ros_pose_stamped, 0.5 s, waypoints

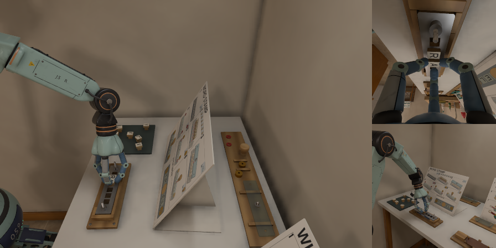R 401 -31 53, -5 -39 -92, 82 -54 18, 18, tips 0 -21 147, 17 11 146, -10 6 143. Base. Camera 547 -558 618, 14 81 -58, 99 -17 1
pose: {position: {x: 0.4011, y: -0.0307, z: 0.0528}, orientation: {x: 0.869, y: 0.451, z: -0.117, w: 0.165}}
gripper: {position: 0.0185}
thumb: {thumb_x: 0.0000, thumb_y: -0.0206, thumb_z: 0.1467}
index: {index_x: 0.0166, index_y: 0.0106, index_z: 0.1464}
middle: {middle_x: -0.0098, middle_y: 0.0060, middle_z: 0.1433}
base: {forward: 0.0000, left: 0.0000, turn_left: 0.000}

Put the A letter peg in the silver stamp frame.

pose: {position: {x: 0.4014, y: -0.0307, z: 0.0530}, orientation: {x: 0.869, y: 0.451, z: -0.117, w: 0.165}}
gripper: {position: 0.0281}
thumb: {thumb_x: 0.0000, thumb_y: -0.0264, thumb_z: 0.1468}
index: {index_x: 0.0215, index_y: 0.0134, index_z: 0.1466}
middle: {middle_x: -0.0148, middle_y: 0.0090, middle_z: 0.1433}
